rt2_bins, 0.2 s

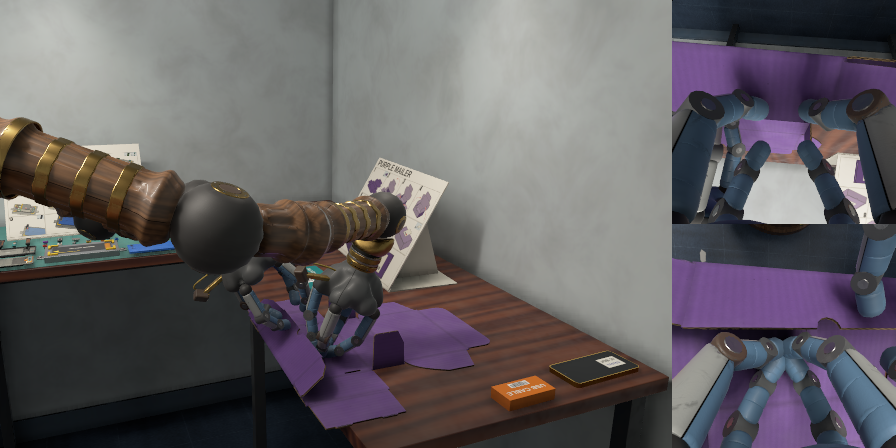R 725 -174 20, -29 21 -93, 72 69 -7, 1, tips 0 -11 177, 10 -1 178, 2 10 177, -8 0 176. L 694 -72 64, 57 -9 -81, -54 70 -46, 49, tips 0 33 178, 34 0 179, 0 -35 179, -34 0 179. Base. Camera 259 -1126 538, 44 86 -25, 89 -45 1

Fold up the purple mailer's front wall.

0 128 128 128 128 128 128 255 128 128 128 128 128 128 128 128 128 128 128 128 128 128 128 128 128 128 187 128 129 128 128 128 128 128 128 128 128 128 128 128 128 128
